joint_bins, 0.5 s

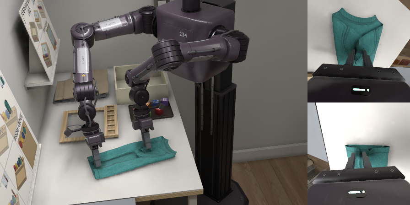R joints 89 25 -115 82 -45 5 -8, 562 -47 35, 15 32 -94, -38 -86 -35, 22. L joints 103 -8 -125 104 -68 2 -5, 356 19 39, 12 27 -96, 39 87 29, 24. Torso joints 734. Base. Camera 1280 1072 1096, -58 -63 -52, -71 70 -5

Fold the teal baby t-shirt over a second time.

149 97 120 109 84 148 143 51 139 166 139 152 147 130 113 56 128 128 128 128
